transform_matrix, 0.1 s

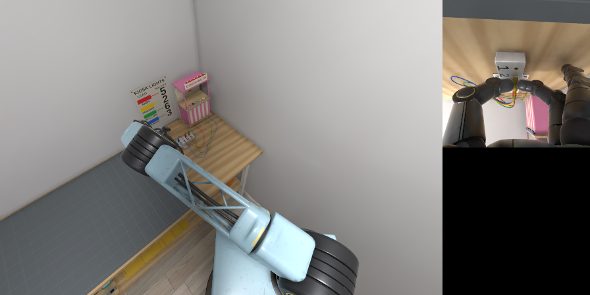R 738 549 41, 42 -37 -83, 69 72 3, 3, tips 0 -16 159, 30 95 176, 0 11 162, -30 95 176. Camera 14 208 969, 60 4 -80, 7 -100 0
matrix: -0.585 0.692 0.423 0.738 0.587 0.721 -0.367 0.549 -0.559 0.034 -0.828 0.041; gripper: 0.003; thumb: 0.000 -0.016 0.159; index: 0.030 0.095 0.176; middle: 0.000 0.011 0.162; ring: -0.030 0.095 0.176

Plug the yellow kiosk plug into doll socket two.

matrix: -0.585 0.692 0.423 0.738 0.587 0.721 -0.367 0.550 -0.559 0.033 -0.828 0.035; gripper: 0.000; thumb: 0.000 0.001 0.148; middle: 0.000 -0.015 0.144; ring: -0.030 0.094 0.176
